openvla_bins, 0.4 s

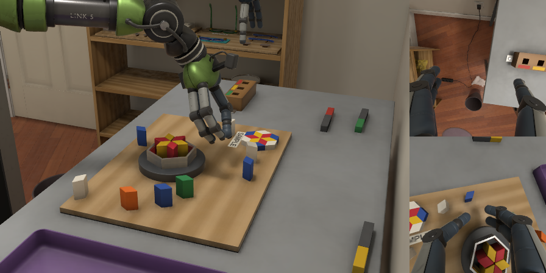R 30 -9 932, 32 95 -4, -51 14 -85, 25, tips 0 -22 146, 12 21 147, -12 21 146. L 130 -306 1438, 9 88 47, -34 47 -81, 126, tips 0 75 145, 12 -74 147, -12 -74 147. Camera 491, 0 -90 -43

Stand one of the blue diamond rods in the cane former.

155 144 123 125 130 125 51 128 128 128 128 128 128 128 128 128 128 128 128 128 128 128 255 128 128 128 128 128 128 128 128 128
